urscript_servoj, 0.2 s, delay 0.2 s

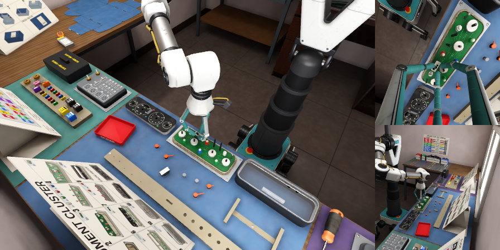R joints 69 53 -89 107 -108 79 -124, 430 -189 53, 0 -1 -100, 100 1 0, 16, tips 0 -15 198, 12 7 197, -12 7 197. Torso joints 397. Base. Camera 811 62 684, -49 -38 -79, -62 78 0
servoj([1.1991, 0.9267, -1.5480, 1.8735, -1.8910, 1.3748, -2.1724])
rq_move(231)
set_thumb([0.000, -0.015, 0.198])
set_index([0.012, 0.007, 0.197])
set_middle([-0.012, 0.007, 0.197])
set_torso([0.397])
set_base([0.000, 0.000, 0.0000])

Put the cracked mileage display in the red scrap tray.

servoj([1.1816, 0.9230, -1.5541, 1.8613, -1.9055, 1.3543, -2.1753])
rq_move(213)
set_thumb([0.000, -0.021, 0.200])
set_index([0.018, 0.011, 0.200])
set_middle([-0.018, 0.010, 0.199])
set_base([0.000, 0.000, 0.0001])
